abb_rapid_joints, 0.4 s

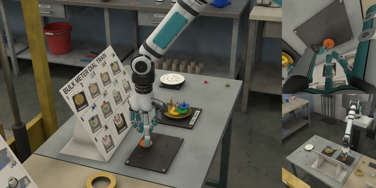R joints -16 51 91 0 38 7, 619 158 97, 0 0 -100, 99 16 0, 15, tips 0 -15 147, 113 -37 129, 10 13 146, -9 12 147, -113 -37 129. Torso joints 824. Base. Camera 148 1213 852, 37 -80 -47, -92 -40 -4
MoveAbsJ [-15.7,50.8,91.0,0.2,38.1,6.5], vmax, fine, tool0;
g_MoveTo 14.8;
Set_thumb [0.0,-15.1,146.6];
Set_index [112.9,-36.6,129.1];
Set_middle [9.6,12.5,146.3];
Set_ring [-9.4,12.1,146.5];
Set_little [-112.6,-36.9,129.2];
Set_torso [824.1];
Set_base [0.0,0.0,0.0];

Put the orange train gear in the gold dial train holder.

MoveAbsJ [-15.5,54.9,89.7,0.2,35.4,6.3], vmax, fine, tool0;
g_MoveTo 15.3;
Set_thumb [0.0,-15.0,146.5];
Set_index [112.8,-36.5,129.2];
Set_middle [9.4,13.3,146.5];
Set_ring [-9.4,12.3,146.5];
Set_little [-111.9,-36.7,129.9];
